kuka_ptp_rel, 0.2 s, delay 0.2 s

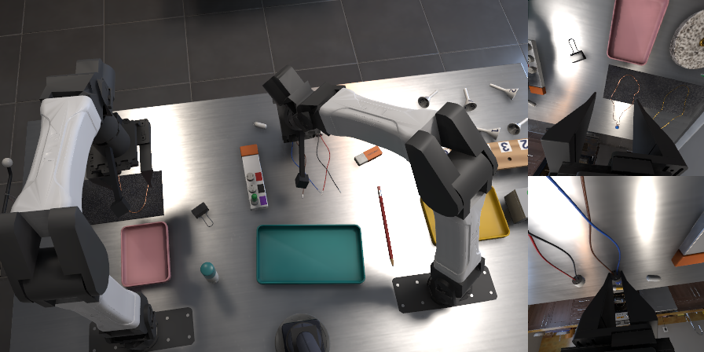R joints 36 26 99 30 105 29, 431 -56 866, 49 4 -87, -7 100 0, 16. L joints 2 6 98 76 86 2, 315 278 973, 0 -7 -100, -1 100 -7, 63. Camera -23 73 1751, 38 -5 -92, -14 -99 0

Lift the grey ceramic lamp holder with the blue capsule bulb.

R: PTP_REL {A1 -2.67, A2 -4.79, A3 4.06, A4 -2.64, A5 -4.92, A6 0.83}
R: GRIP(12.7)
L: PTP_REL {A1 3.28, A2 3.55, A3 -3.97, A4 -2.00, A5 -5.64, A6 4.48}
L: GRIP(52.0)
